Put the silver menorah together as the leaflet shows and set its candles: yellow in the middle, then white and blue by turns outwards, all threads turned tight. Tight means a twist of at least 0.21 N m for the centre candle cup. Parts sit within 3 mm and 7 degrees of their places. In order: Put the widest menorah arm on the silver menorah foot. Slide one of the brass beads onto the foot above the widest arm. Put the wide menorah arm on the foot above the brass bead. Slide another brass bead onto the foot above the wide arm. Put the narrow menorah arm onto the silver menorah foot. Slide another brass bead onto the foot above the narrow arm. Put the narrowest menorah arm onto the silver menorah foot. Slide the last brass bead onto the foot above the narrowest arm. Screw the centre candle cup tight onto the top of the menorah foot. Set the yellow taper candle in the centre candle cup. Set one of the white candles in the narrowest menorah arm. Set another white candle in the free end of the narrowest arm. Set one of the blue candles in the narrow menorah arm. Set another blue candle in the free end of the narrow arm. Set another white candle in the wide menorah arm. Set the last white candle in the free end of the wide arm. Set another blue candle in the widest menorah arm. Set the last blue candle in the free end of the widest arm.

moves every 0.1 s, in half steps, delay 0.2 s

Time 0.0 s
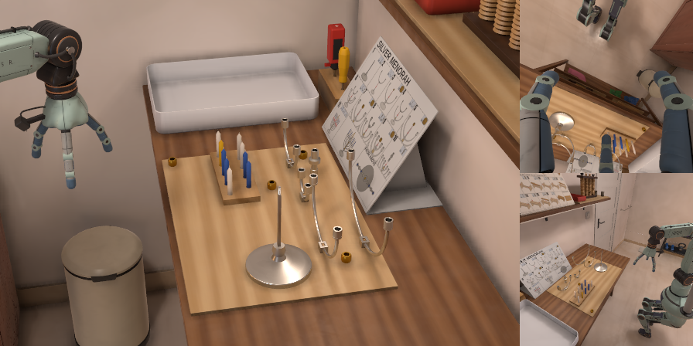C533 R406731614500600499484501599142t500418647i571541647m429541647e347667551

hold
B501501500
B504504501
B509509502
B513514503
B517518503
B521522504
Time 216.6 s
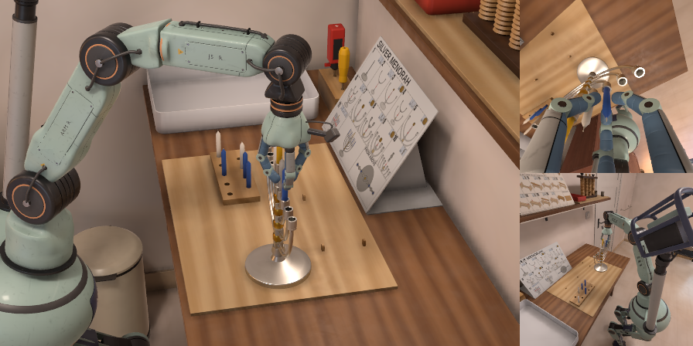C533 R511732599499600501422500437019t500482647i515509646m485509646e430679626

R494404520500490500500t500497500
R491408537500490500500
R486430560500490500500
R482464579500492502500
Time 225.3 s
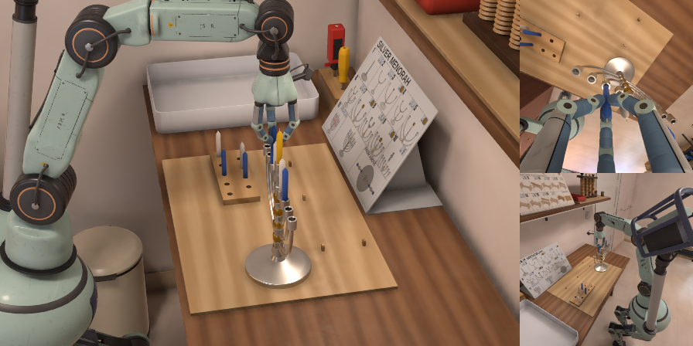C533 R506728632499600499516499401007t500489646i510505646m490505646e420674636

R500512500
R500510500
R500510500
hold
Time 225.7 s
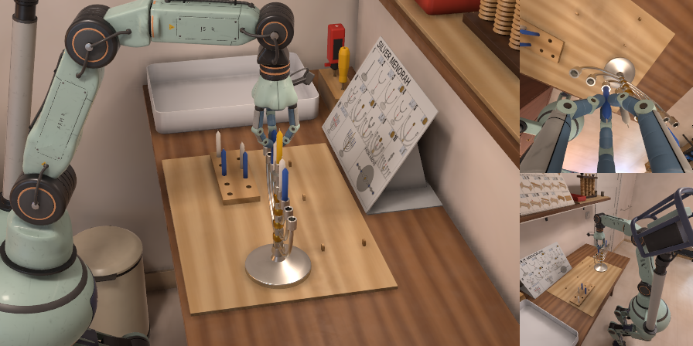C533 R506731632499600499516499401007t500489646i510505646m490505646e420674636

R500502500
Rm512492493
hold
Rt500507497i491495495m509495495
Rt500502499i497499498m503498498
Rt500499500i501501500m499500500
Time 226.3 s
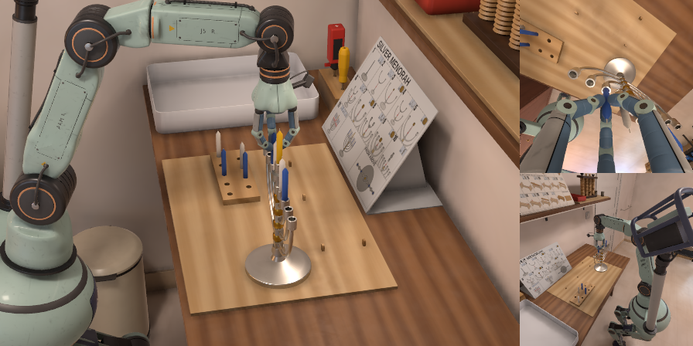C533 R506732632499600499516499401007t500489646i510505646m490505646e420674636

Rt500497500i503502500m497501500
Rt500496500i503502500m497502500
hold
Rt500497500i502501500
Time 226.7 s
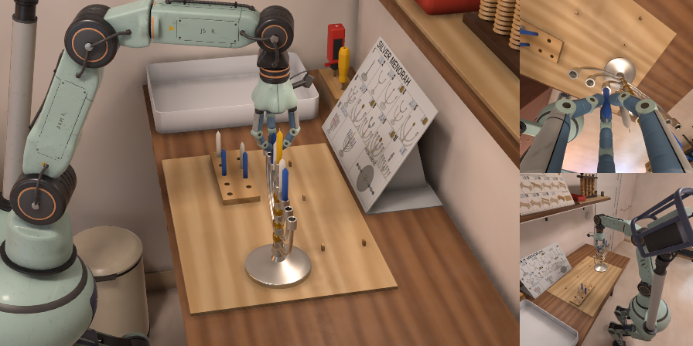C533 R506732632499600499516499401011t500487646i512506646m488506646e420674636

Ri502501500m498501500
hold
Rt500499500m499501500
hold
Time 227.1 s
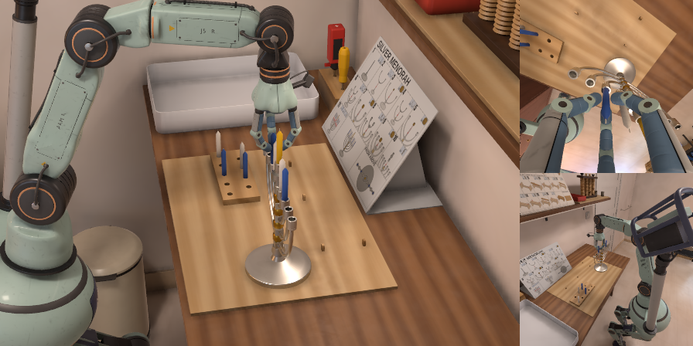C533 R506732632499600499516499401017t500483646i515508646m486508646e420674636

hold
hold
hold
R500476500
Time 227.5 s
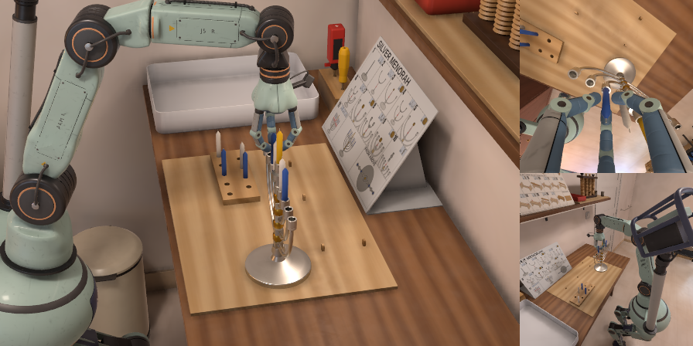C533 R506732632499600499516499401019t500482646i515508646m485509646e420674636

R498452502500502500500t500496500i503502500m497502500
R491444516500506502500
R485446536500508502500
R478468562500510500500
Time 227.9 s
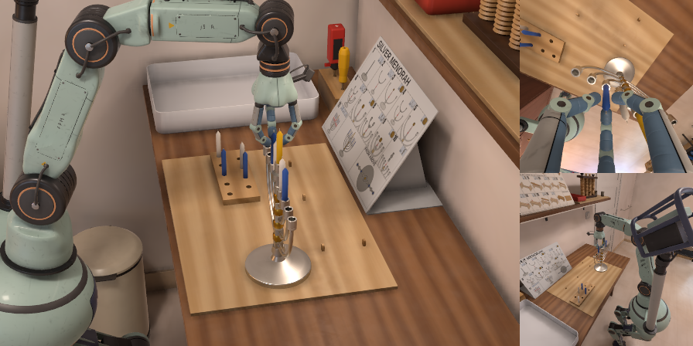C533 R506727632499600499515499401021t500481646i516509646m484509646e420674636

R469494584500512500500
R465518593500514500500
R465532593500514500500
R466540591502512500500
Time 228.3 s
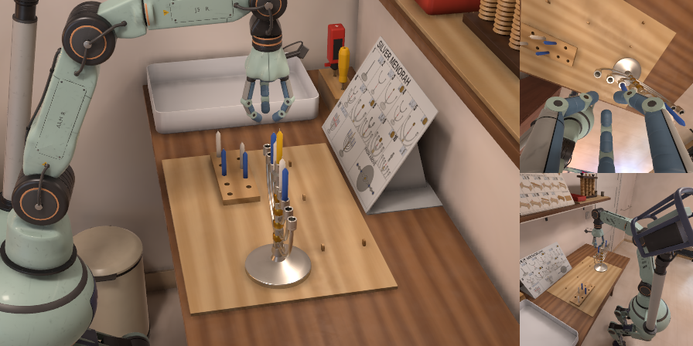C533 R502720645499600499508499400026t500478646i518510646m482510646e417673638

R466544591502512500500
R465546587502514500500
R465550587502514500500
R467552587502514500500
